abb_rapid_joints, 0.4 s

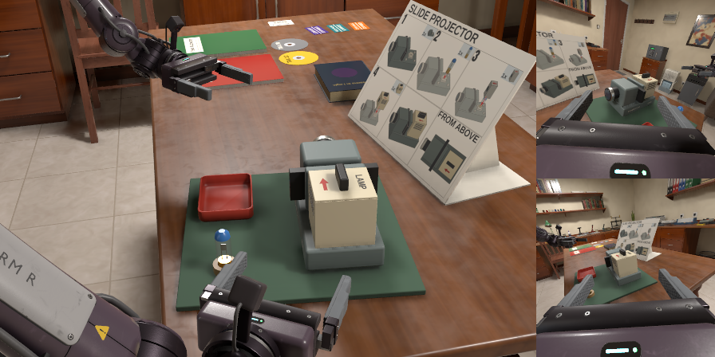R joints 16 54 -65 60 8 69 -136, 440 -267 202, 41 91 -7, 91 -41 -4, 110. L joints -26 53 -29 80 18 53 -135, 373 300 201, 75 -65 -7, -65 -76 8, 110. Torso joints 945. Base. Camera 401 -784 639, 3 86 -51, 100 -6 -4
T_ROB_R: MoveAbsJ [15.5,53.7,-64.7,59.7,7.5,69.2,-135.6], vmax, fine, tool0;
T_ROB_R: g_MoveTo 110.0;
T_ROB_L: MoveAbsJ [-26.1,52.8,-28.8,79.7,17.5,53.0,-135.4], vmax, fine, tool0;
T_ROB_L: g_MoveTo 110.0;
Set_torso [945.0];
Set_base [0.0,0.0,0.0];

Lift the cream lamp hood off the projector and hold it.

T_ROB_R: MoveAbsJ [15.0,54.1,-64.5,60.4,7.9,69.1,-135.7], vmax, fine, tool0;
T_ROB_L: MoveAbsJ [-26.7,52.9,-28.6,80.1,18.0,53.1,-135.5], vmax, fine, tool0;
Set_base [28.8,9.4,-0.7];
